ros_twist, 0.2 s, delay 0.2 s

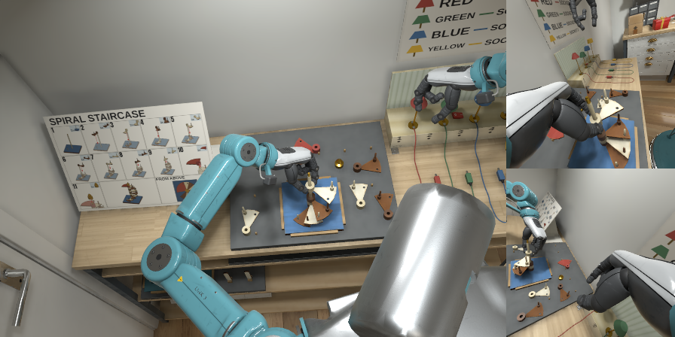R 501 -213 1082, -14 31 -94, 91 42 0, 16, tips 15 25 124, 16 69 125, 7 43 74. L 484 69 942, -39 -19 -90, -45 89 0, 7, tips 16 -30 124, 16 -60 125, 7 -45 63. Base. Camera -28 191 1953, 51 0 -86, -24 -96 -14

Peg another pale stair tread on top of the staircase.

right_twist: {linear: {x: 0.000, y: 0.000, z: 0.000}, angular: {x: 0.00, y: 0.00, z: 0.00}}
right_gripper: {position: 0.016}
right_thumb: {thumb_x: 0.000, thumb_y: 0.000, thumb_z: 0.000}
right_index: {index_x: 0.000, index_y: 0.000, index_z: 0.000}
right_middle: {middle_x: 0.000, middle_y: 0.000, middle_z: 0.000}
left_twist: {linear: {x: 0.000, y: 0.000, z: 0.000}, angular: {x: 0.00, y: 0.00, z: 0.00}}
left_gripper: {position: 0.000}
left_thumb: {thumb_x: 0.000, thumb_y: 0.000, thumb_z: 0.000}
left_index: {index_x: 0.000, index_y: 0.000, index_z: 0.000}
left_middle: {middle_x: 0.000, middle_y: 0.000, middle_z: 0.000}
cmd_vel: {linear: {x: 0.000, y: 0.000}, angular: {z: 0.00}}
